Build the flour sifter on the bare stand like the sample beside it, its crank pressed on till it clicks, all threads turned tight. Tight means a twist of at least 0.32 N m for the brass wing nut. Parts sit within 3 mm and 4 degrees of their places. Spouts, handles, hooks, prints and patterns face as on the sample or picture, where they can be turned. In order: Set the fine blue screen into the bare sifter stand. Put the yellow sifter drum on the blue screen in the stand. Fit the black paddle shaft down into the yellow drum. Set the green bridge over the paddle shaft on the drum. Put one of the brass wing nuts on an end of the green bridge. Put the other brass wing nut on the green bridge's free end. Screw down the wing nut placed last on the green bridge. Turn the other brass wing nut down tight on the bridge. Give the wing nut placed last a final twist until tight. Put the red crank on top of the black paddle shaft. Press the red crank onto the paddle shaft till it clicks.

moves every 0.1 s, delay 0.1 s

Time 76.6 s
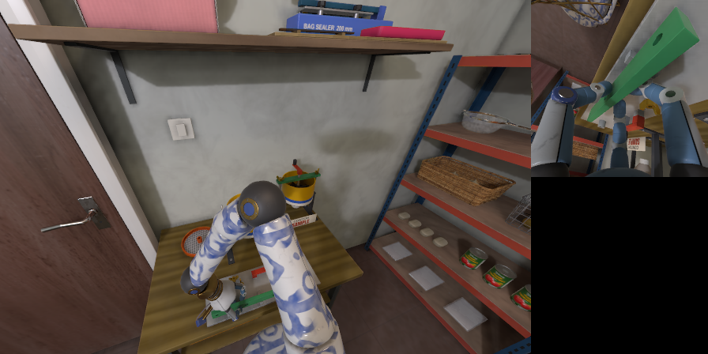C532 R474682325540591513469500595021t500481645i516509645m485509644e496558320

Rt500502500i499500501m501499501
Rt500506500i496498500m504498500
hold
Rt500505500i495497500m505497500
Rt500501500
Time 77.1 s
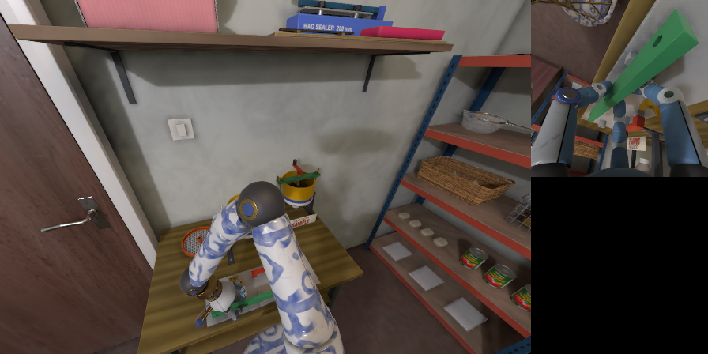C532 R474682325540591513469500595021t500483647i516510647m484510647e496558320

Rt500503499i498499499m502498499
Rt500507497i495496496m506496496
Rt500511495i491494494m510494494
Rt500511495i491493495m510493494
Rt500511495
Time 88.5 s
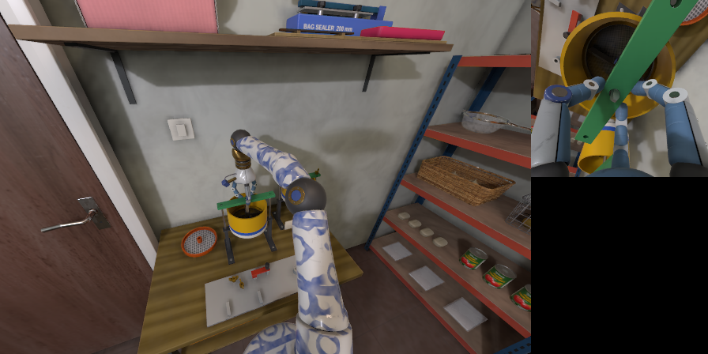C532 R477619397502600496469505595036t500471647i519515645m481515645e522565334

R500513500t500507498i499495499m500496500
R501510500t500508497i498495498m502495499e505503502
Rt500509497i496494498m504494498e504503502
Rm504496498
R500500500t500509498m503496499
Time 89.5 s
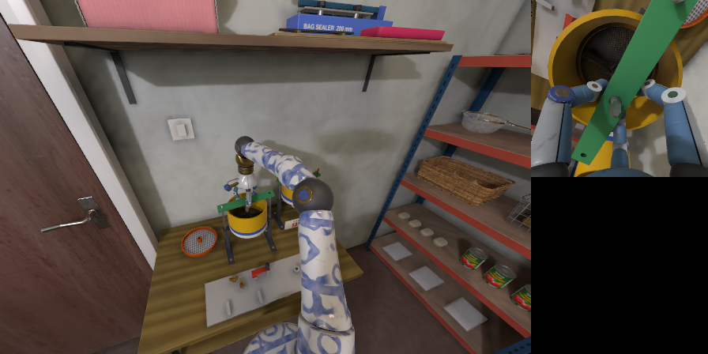C532 R477624397493600494470503595029t500477646i518513645m481511645e528566334

R500506500499501504500m498501501
R500503500
Rt500501500i502500501m499501501
hold
hold
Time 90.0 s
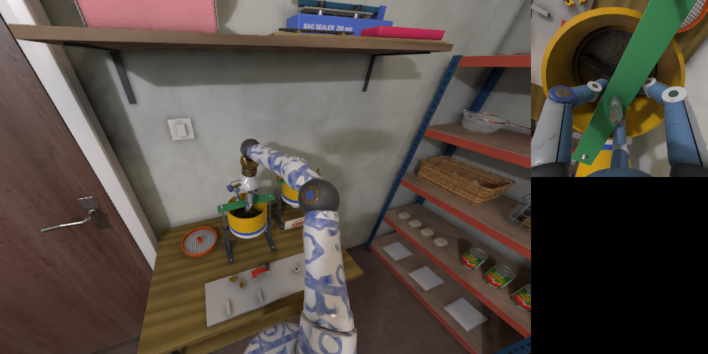C532 R477626397490599494471503596033t500476646i520513646m478513646e530566334

R500493499
R500487500
R500484500
R500485500
R500485500
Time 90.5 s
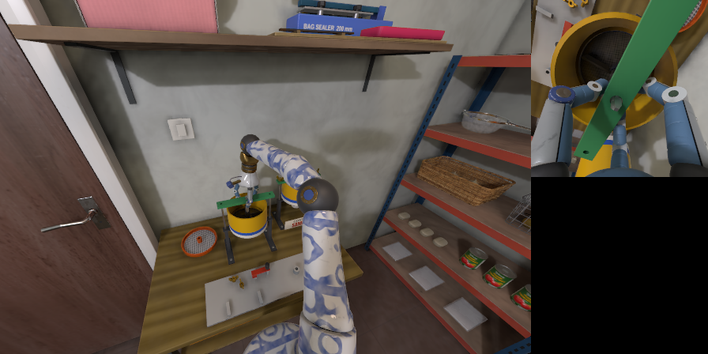C532 R477620397490599494471503596033t500476646i521513646m478513646e529565334

R500484499
R500484499
R500486499
R500492500
R500497500
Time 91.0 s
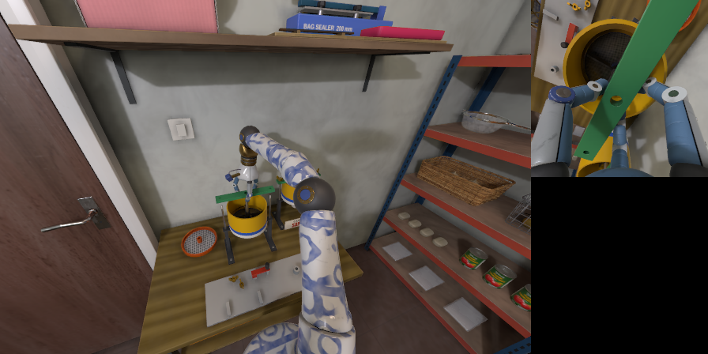C532 R477614397490599494471503596033t500476646i521513646m478513646e527564333

hold
hold
R501500500498501499500
R501501499496502498500
R501502499496502498500
R501503499497501498500
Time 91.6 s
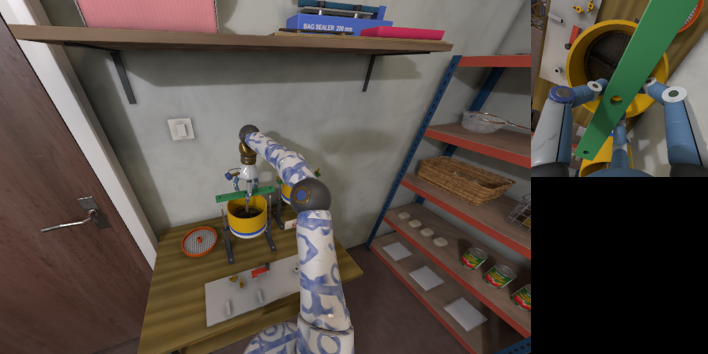C532 R478614397492599490473508596033t500476646i521513646m478513646e525566334

R501502500498501499500
R500502500
R500503500
R500504500
R500507500
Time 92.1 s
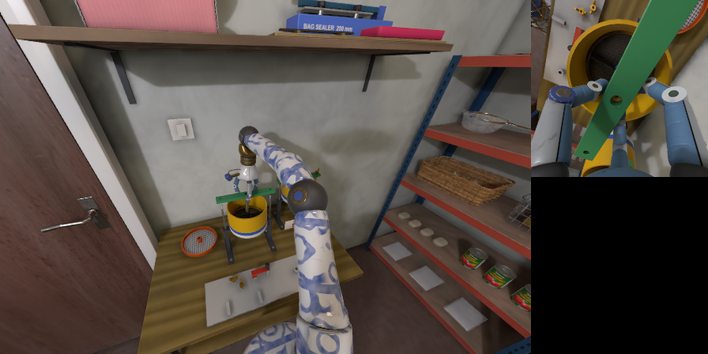C532 R478615397493599488474510596033t500476646i521513646m478513646e524567335

R500511500
R501513500
R501513500e507503502
R500513500
R500513500
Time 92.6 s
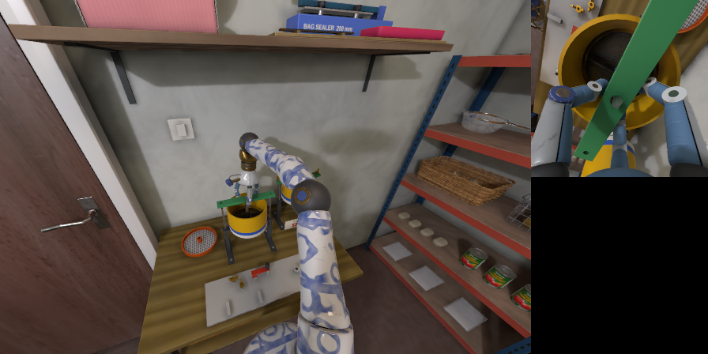C532 R478622397493599488474510596033t500476646i521513646m478513646e526568336

R500513500
R500512500
R500507500
Rt500498500i501500500
R500500499
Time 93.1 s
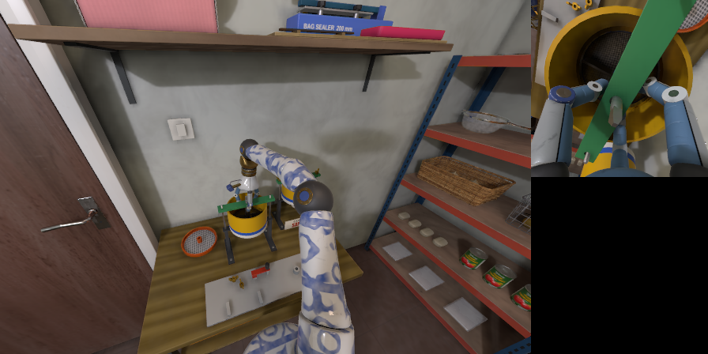C532 R478627397493599488474510596033t500476646i521513646m478513646e528569336

Rt500498500
Rt500498500i502501500m498500500
Rt500497500i503502500m497501500
Rt500492500i507504500m491504500
Rt500492500i507504500m490504500
Rm493503500
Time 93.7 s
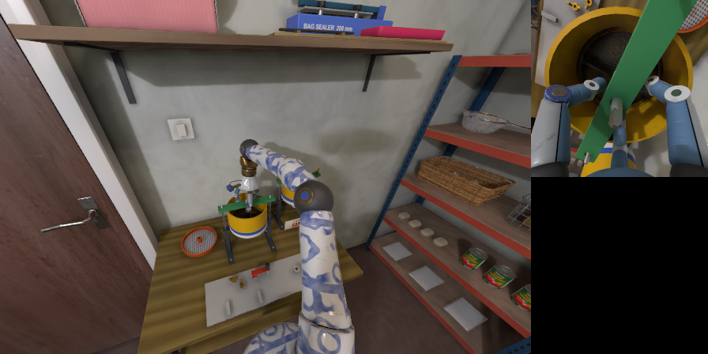C532 R478627397492599488474510596046t500469646i526515647m473516646e528569336

Rm498501500
Rm501500500
R500498500
R500487500
R500474500
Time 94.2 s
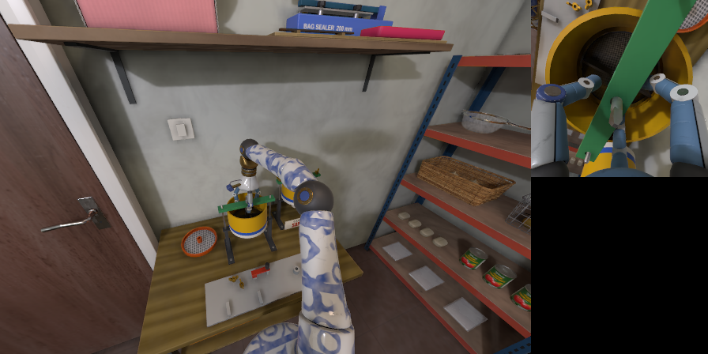C532 R478625397492599488474509596054t500465646i530517647m469518647e527568336

R500465499
R500463499
R500466500
R500473500
R500484499
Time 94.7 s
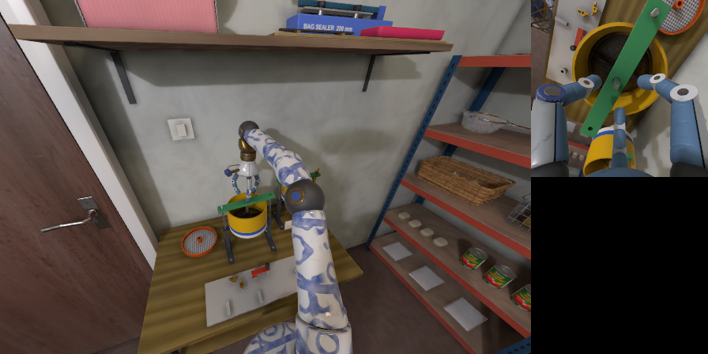C532 R478608397492599488474509596054t500465646i530518647m470518647e521567335

hold
R501500500
hold
hold
hold
R498507501506498496500t500497500i503501500m498501500
